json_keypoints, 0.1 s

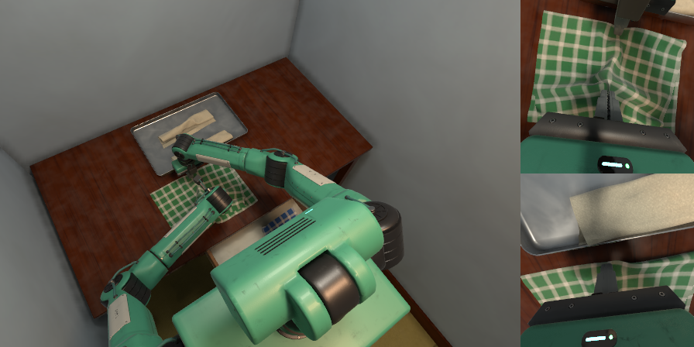R 695 -96 814, 0 1 -100, 0 -100 -1, 0. L 537 -90 852, 44 -1 -90, -1 -100 1, 2. Base. Camera 61 115 1996, 36 -34 -87, -56 -82 9
{"right": {"points": [694.3, -96.7, 933.9, 694.6, -86.1, 814.0, 694.6, -106.1, 813.9]}, "left": {"points": [484.3, -88.3, 960.3, 536.4, -100.8, 852.4, 536.7, -78.3, 852.2]}, "base": [0.0, 0.0, 0.000]}

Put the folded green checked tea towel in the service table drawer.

{"right": {"points": [693.9, -97.6, 929.7, 694.0, -87.2, 809.7, 694.0, -107.2, 809.6]}, "left": {"points": [485.4, -88.8, 951.5, 540.7, -102.6, 845.2, 541.0, -77.3, 845.1]}, "base": [0.0, 0.1, 0.000]}
